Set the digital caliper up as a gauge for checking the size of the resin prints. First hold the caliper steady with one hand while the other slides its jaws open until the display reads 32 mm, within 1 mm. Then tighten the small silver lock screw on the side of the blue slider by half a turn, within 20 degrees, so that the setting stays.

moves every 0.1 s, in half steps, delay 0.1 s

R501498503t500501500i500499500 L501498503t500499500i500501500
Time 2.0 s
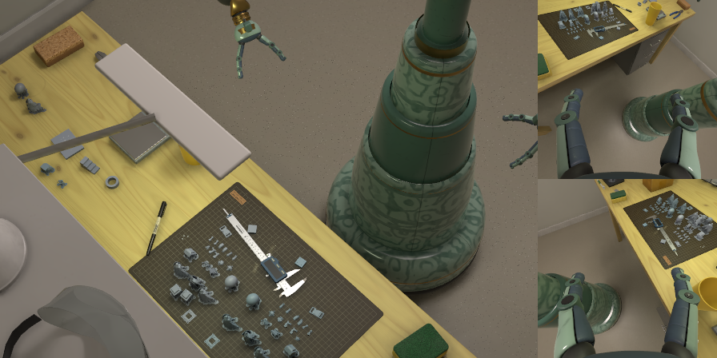C558 R481844540537556426409508460083t500451596i500549597e518797598 L601830479422562507498486599083t500550596i500451597e645800538

R494498487502498501500t500509500i500488500 L491494492500496500500t500490500i500512500
R487496462502498504500t500512500 L473486475498490499500t500488500i500512500
R479494435504496505500t500511499i500490499 L454478457498482496500t500489500i500511500
R475488416506494506500t500508499i500490499 L439468444498476496500t500492499i500510499
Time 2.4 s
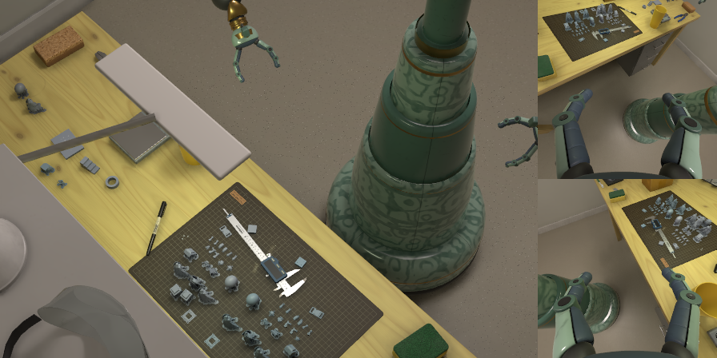C558 R479844534537558427409507459067t500460597i500538597e516798596 L597829476422563503493486599067t500540597i500461597e643800537

R474482406506494506500t500507500i500490500 L429460440498474496500t500494500i500511500
R476478402506494506500t500506500i500495500 L428456442498474496500t500495500i500511500
R483472404506494506500t500505500i500496500 L427452447498474496500t500495500i500512500
R487466405506494506500t500499501i500497500 L429448452498472496500t500494500i500512500
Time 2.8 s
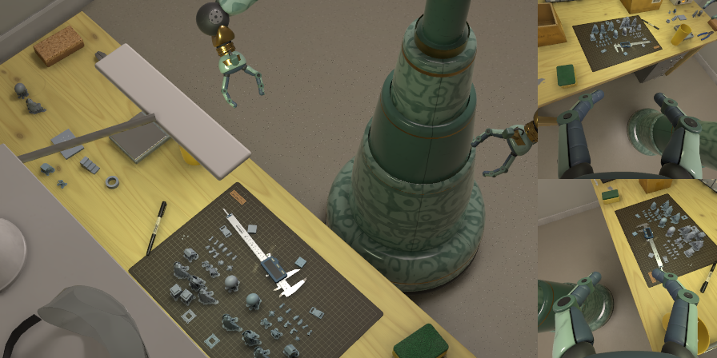C558 R474840514538563432411505455050t500469596i500530597e507798583 L582821462425565488474488596048t500532597i500473597e634798529

R493460406506494506500t500505500i500482497 L428442457495472497500t500493500i500510500
R498456407506494506500t500502500i500499500 L427438461495474497500t500492500i500505500
R502452407506494506500t500503499 L429434466498474496500t500489500i500504500
R507448411506494506500 L430432472498472496500t500496499i500508498
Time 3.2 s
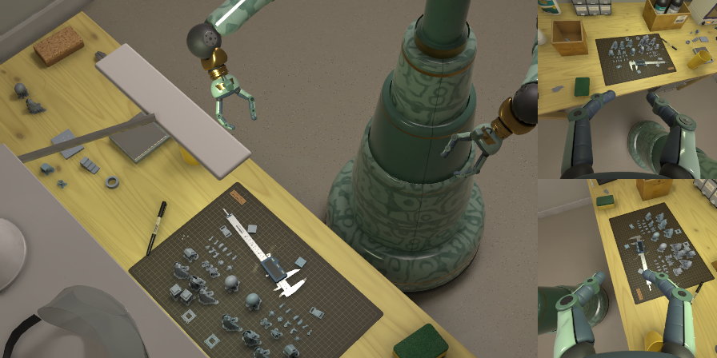C558 R472832493538567436413503451039t500472597i500522596e499795569 L566808453431567472455491589029t500523597i500483597e623794522

R512444414504494505500 L432428479498470496500t500486495i500523490
R516442415504494505500 L433422484498470496500t500495499i500507498
R520438417506494506500 L438418492498470496500t500486496i500515493
R524434422506494506500 L441416499496470495500t500503503i500487505e450452474
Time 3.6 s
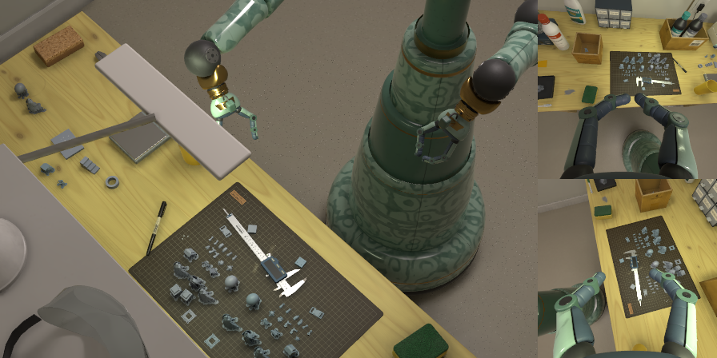C558 R474821474538571441415502447044t500472596i500527597e495790553 L551793447441568457437494577004t500512594i500497593e610787516

R529432425506494506500 L445412506496468495500t500504502e465442467
R534430429506494506500 L451408513498464496500e472432462
R532436442506494506500 L463420516498468496500e476434467
R526450457 L477440516498476496500e482446476
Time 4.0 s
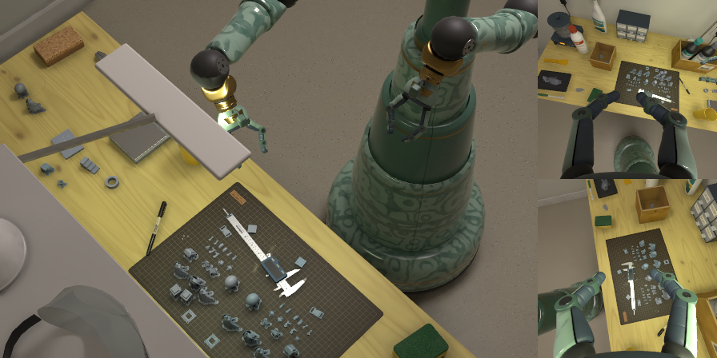C558 R479807458537575446417500444044t500472596i500527597e494782538 L539775448456569443420498560017t500514596i500487597e602775510

R517468478502498501500 L488464514498484499500e488464485
R509486494 L497484508e490482493
hold
R503498502
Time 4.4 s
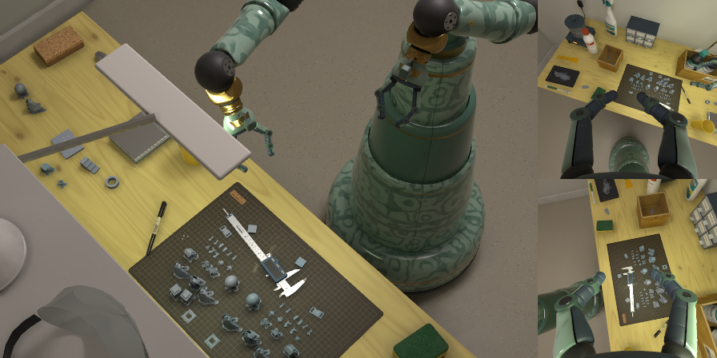C558 R482802453537576447418500442044t500472596i500527597e495778532 L536768450462569438415500552018t500515596i500485597e600768507

hold
hold
R504496505
R507496507 L506496506
hold
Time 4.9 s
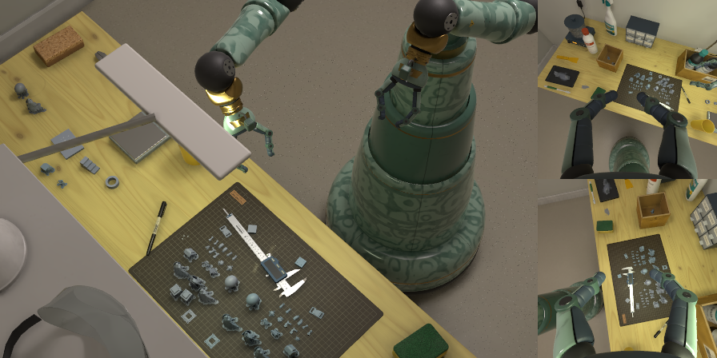C558 R482802453537576447418500442044t500472596i500527597e495778532 L537768450462569438415500552018t500515596i500485597e600768507

hold
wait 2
R503500502 L503500502
R502506504e502506494 L503508502e491508503
R504514505e502516494 L505516503e487522506
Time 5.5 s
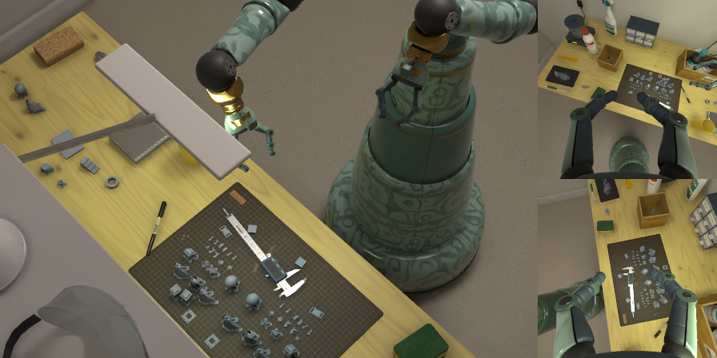C558 R482802453537576447418500442044t500472596i500527597e495778532 L537768450462569438415500552018t500515596i500485597e600769507

R504522505e502526494 L502524504e486530507
R503528502e502530494 L502528504e487534506
R503536502e502536494 L502536504e487540506
R503542502e502540494 L503544502e488546507
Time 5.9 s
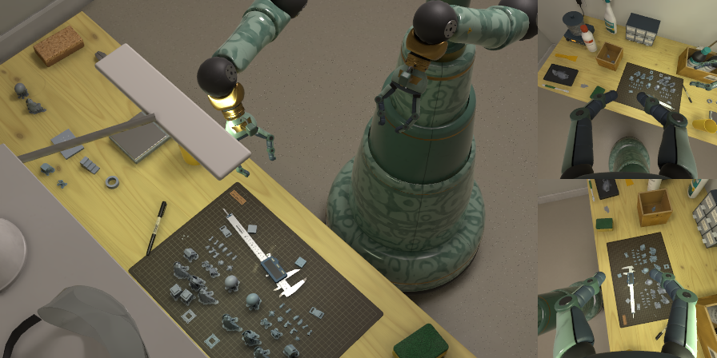C558 R482807453537576447418500442044t500472596i500527597e495784532 L537774450462569438415500552018t500515596i500485597e598775509

R502548504e503542495 L503550502e490550508
R502546504e503542495 L503546502e491546506
R502542504e502540494 L502542504500500500500e491544503
R503540502e501540496 L504540505e492542502
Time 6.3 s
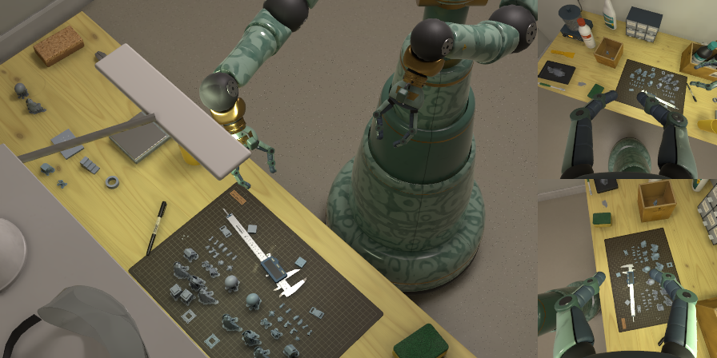C558 R482817453537576447418500442044t500472596i500527597e496793532 L537784450462569438415500552018t500515596i500485597e596786510

R503538502e501540496 L505538503e492542502
R502538504e501540496 L503538502e492540502
R502536504e501540496 L502538504500500500500e493538500
R503538502e501540496 L502540504e493540500
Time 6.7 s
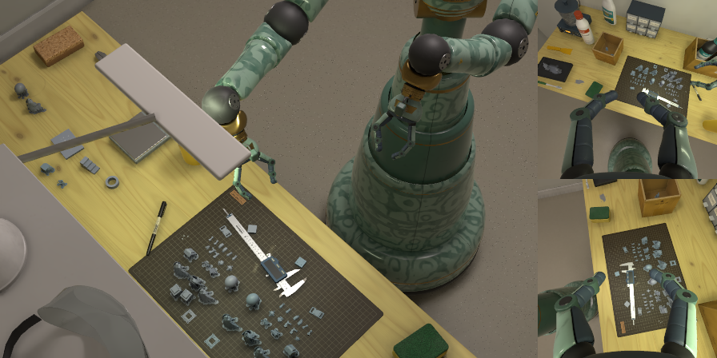C558 R482826453537576447418500442044t500472596i500527597e496803532 L537793450462569439415500552018t500515596i500485597e595796511

R503538502e501540496 L503538502e492542502
R502540504e501542496 L503540502e492542502
R502540504e501542496 L503540502e493542500
R503542502e501542496 L502542504e494544501
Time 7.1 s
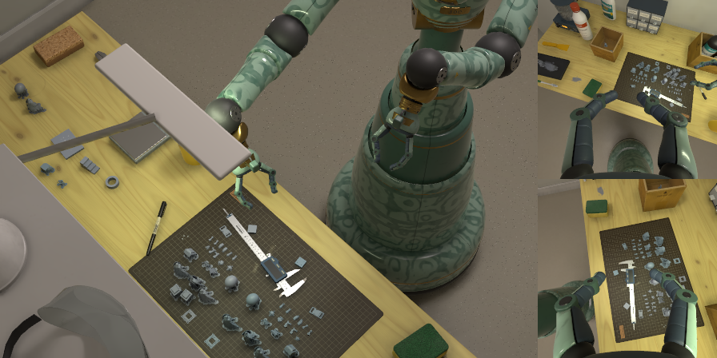C558 R482835453537576447418500442044t500472596i500527597e496812532 L537802450462569439415500552018t500515596i500485597e594806512

R503540502e501542496 L502542504e493542500
R502538504e501540496 L503540502e493542500
R502536504502500501500e501540496 L503538502e494540498
R503540502e501542496 L503540502e496542499
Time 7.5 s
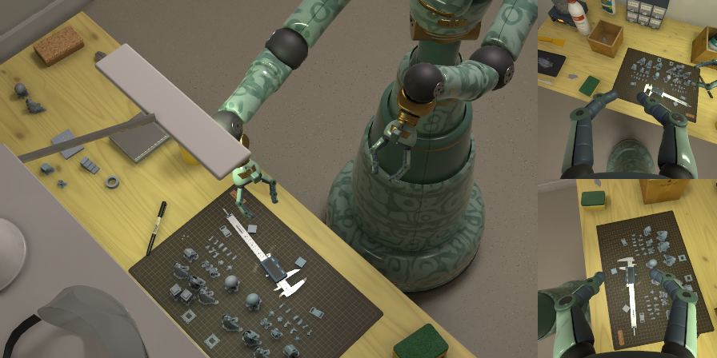C558 R482844453537576447418500442044t500472596i500527597e495822532 L537811450462569439415500552018t500515596i500485597e593816512

R503540502e501542496 L503540502e495542497
R502542504e499544497 L502542504e497542498
R502540504e499542497 L502540504e498540496
R503536502e501542496 L503538502e498538496
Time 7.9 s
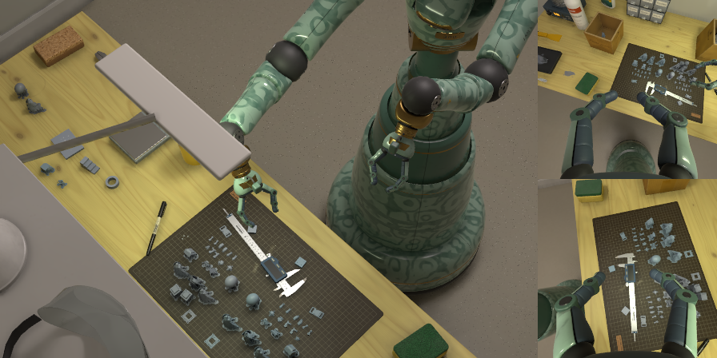C558 R482854453537577448418500442044t500472596i500527597e495831531 L537820450462569439415500552018t500515596i500485597e592825512

R503536502e501542496 L503538502500500500500e498540496
R503540502e501544496 L502540501e498542496
R502540504e499544497 L501540503e498542496
R502538504e499542497 L502538504e498542496
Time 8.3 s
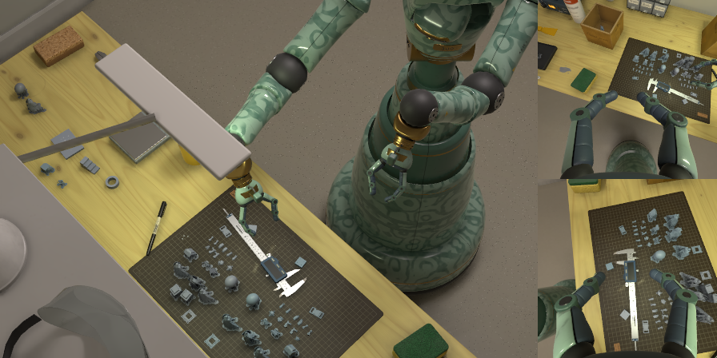C558 R482863453537577448418501442044t500472596i500527597e495841531 L537829450463570439415500552018t500515596i500485597e592835511

R502538501e498542496 L503538502e498540496
R502540501e499542494 L503540502e499542494
R503542502e501544496 L503542502e499544494
R503538502e499544497 L502540504e499542494
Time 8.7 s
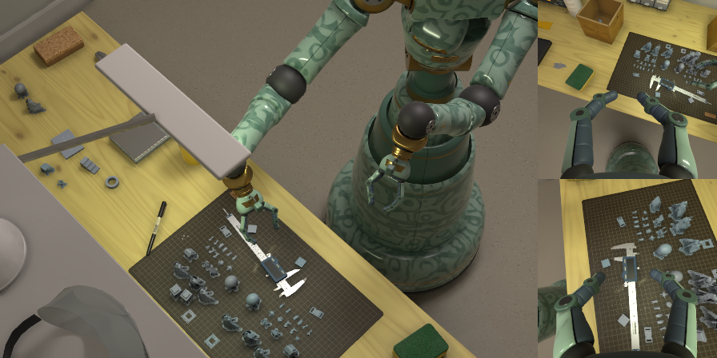C558 R482871453537577448418501442044t500472596i500527597e495850531 L537838450463570439415500552018t500515596i500485597e592844511

R503538502e499544497 L502540504e499542494
R502540504e499544497 L501540503e499542494
R502538504e499544497 L502538501e499542494
R501530503e498542496 L503532502e497540493
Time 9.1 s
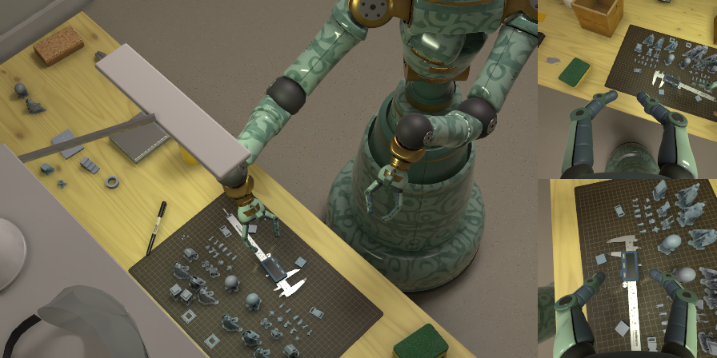C558 R482881453537577448418500442044t500472596i500527597e494860531 L537847450463570439415500552018t500515596i500485597e592854510

R502522501e496536495 L502522504e496534492
R503514502e498524496 L502514504e497522493
R503506502 L502508504
R501500503497500501500 L503502502
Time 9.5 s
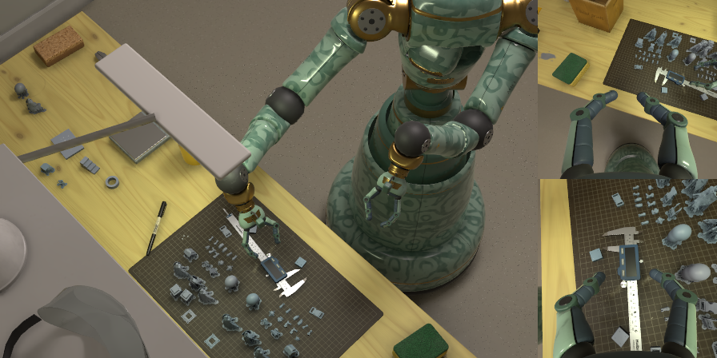C558 R482886453537577448418501442044t500472596i500527597e494868531 L537853450462570439415500552018t500515596i500485597e591862509

hold
hold
R502520501
R503538499
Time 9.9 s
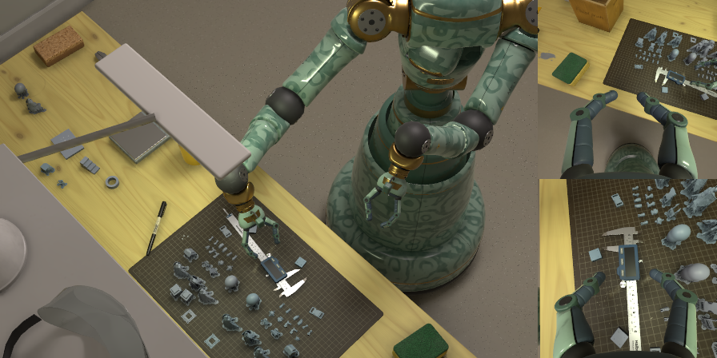C558 R482886453537576447418500443044t500472596i500527597e494868532 L537853450462570439415500552018t500515596i500485597e592862509

R504548498
R504550498502498501500
R504538498
R503522499500500500500
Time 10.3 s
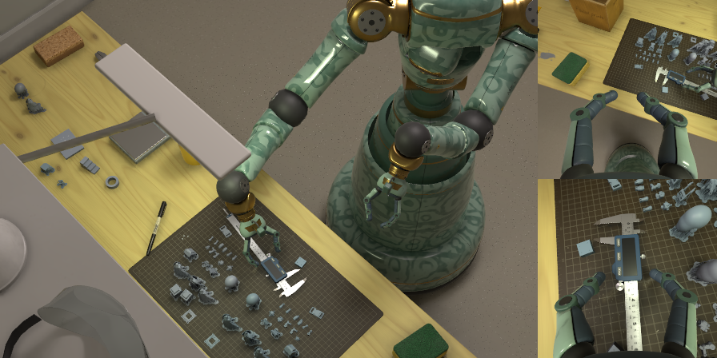C558 R482896453537577448419500442044t500472596i500527597e496870531 L537853450463570439415500552018t500515596i500485597e592862509

hold
R502502501
hold
hold
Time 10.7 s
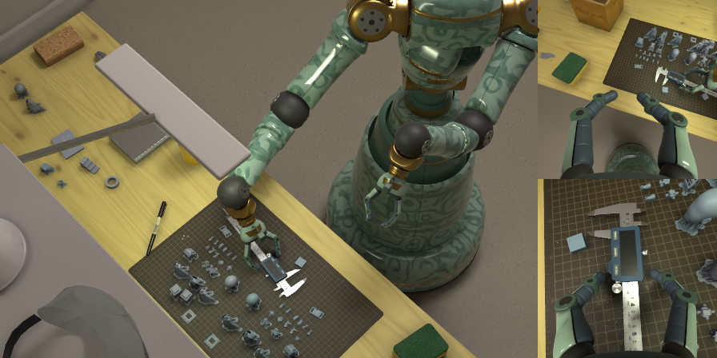C558 R482899452537577448419500442044t500472596i500527597e496870530 L537853450463570439415500552018t500515596i500485597e592862509

hold
hold
hold
R501496503
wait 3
Rt500505500i500495500
hold
Rt500505500i500495500
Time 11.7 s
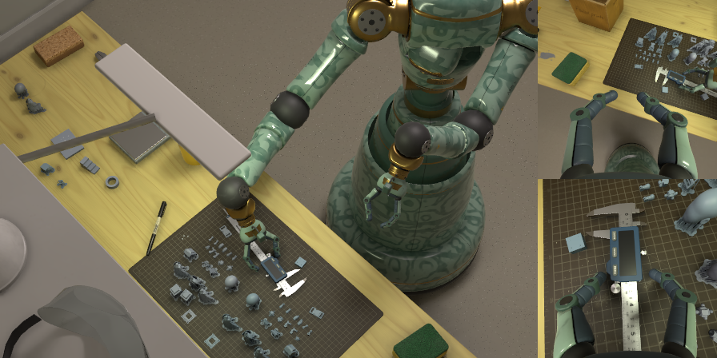C558 R482899452537577448419500442040t500475596i500525597e496870530 L537853450463570439415500552018t500515596i500485597e592862509

Rt500505500i500495500
Ri500495500
Rt500499500i500495500
Ri500495500
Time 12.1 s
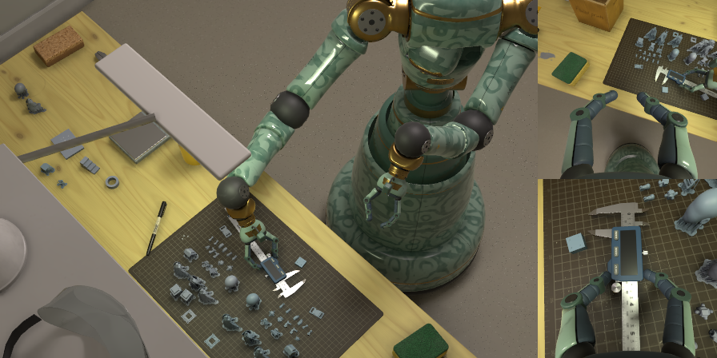C558 R482899452537577448419500442030t500479596i500520597e496870530 L537853450463570439415500552018t500515596i500485597e592862509

Rt500505499i500493498
Rt500516496i500480492
Rt500520493i500475488
Ri500475488
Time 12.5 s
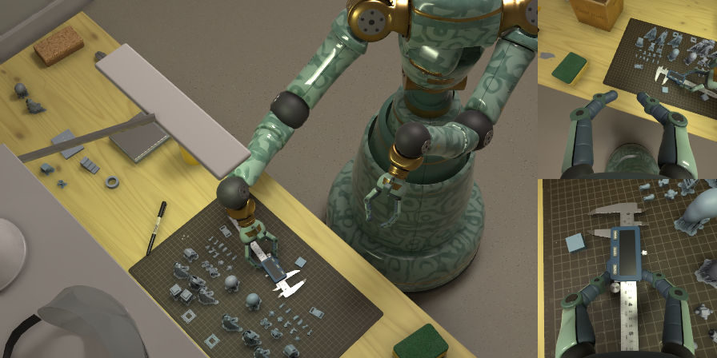C558 R482899452537577448419500442026t500480596i500517596e496870530 L537853450463570439415500552018t500515596i500485597e592862509

R503494502t500519493i500473487
R503484502499498502500 L500502500
R503470502495492504500 L496508495
R513450499492484509500 L493514488e508492488
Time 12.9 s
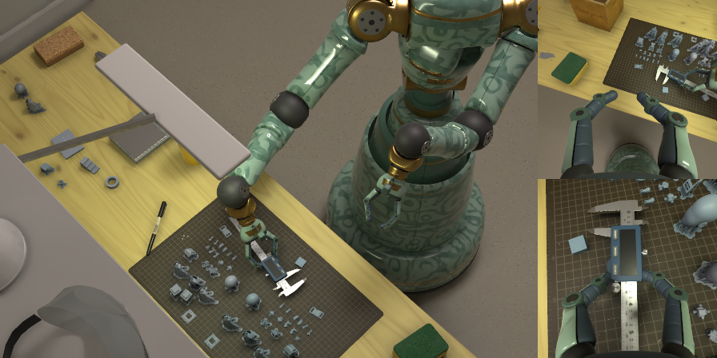C558 R482897452537577448419499441025t500481596i500517596e496870530 L537854450463570439415500552018t500515596i500485597e592862509

R528428495488476511500 L491518484e515488481
R547418491486470514500t500522491i500470484 L491522482e515486481
R562420486484470513500t500524489i500467480 L489522481e511484483
R575428485485472512500t500527487i500464476 L489522481e508482484
